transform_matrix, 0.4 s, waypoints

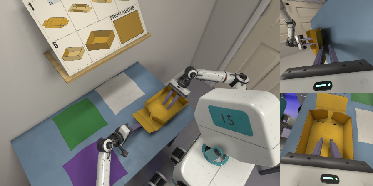R 401 -177 23, 6 64 -76, 100 -8 0, 30. L 421 46 44, -7 -87 -49, 5 49 -87, 21. Base. Camera 183 332 969, 36 -41 -84, -73 -69 2
right matrix: 0.063 0.996 0.057 0.401 0.762 -0.084 0.642 -0.177 0.644 0.003 -0.765 0.023; gripper: 0.030
left matrix: -0.996 0.048 -0.074 0.421 0.088 0.489 -0.868 0.046 -0.005 -0.871 -0.492 0.044; gripper: 0.021
base: 0.000 0.000 0.000

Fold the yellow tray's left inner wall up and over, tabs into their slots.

right matrix: 0.064 0.996 0.054 0.401 0.767 -0.084 0.636 -0.177 0.639 0.001 -0.769 0.015
left matrix: -0.996 0.050 -0.073 0.422 0.088 0.489 -0.868 0.045 -0.008 -0.871 -0.492 0.044
base: -0.001 0.000 0.000
